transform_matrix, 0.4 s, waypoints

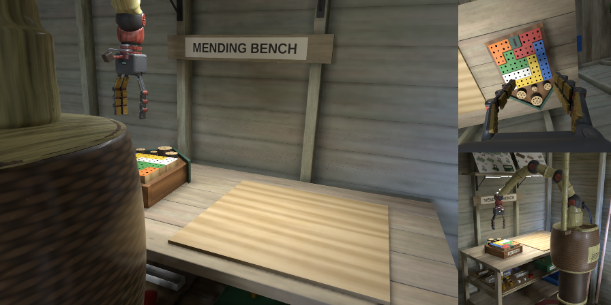R 632 295 1083, 0 4 -100, 18 98 4, 90. Base. Camera -205 -421 1240, 88 39 -26, 41 -91 3
matrix: -0.984 0.178 -0.004 0.632 0.178 0.983 0.039 0.295 0.011 0.038 -0.999 1.083; gripper: 0.090
base: 0.000 0.000 0.000

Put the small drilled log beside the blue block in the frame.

done
